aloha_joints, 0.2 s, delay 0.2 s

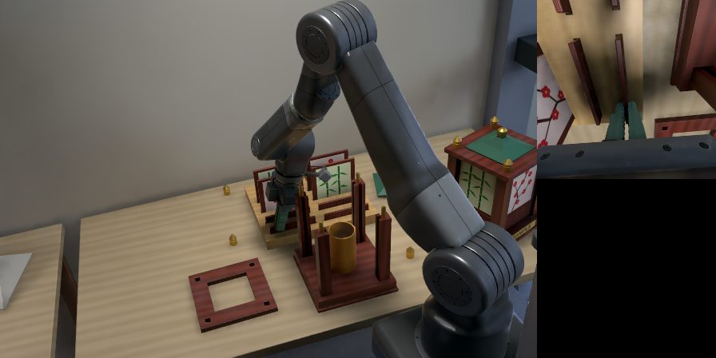R joints -22 48 87 21 40 100, 538 186 50, 1 25 -97, -100 6 0, 5. Torso joints 450. Camera -479 452 899, 80 -20 -56, -31 -95 -10
[-0.388, 0.839, 1.523, 0.367, 0.703, 1.744, 0.04, 0.450]

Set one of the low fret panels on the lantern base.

[-0.391, 0.768, 1.519, 0.338, 0.773, 1.784, 0.00, 0.450]
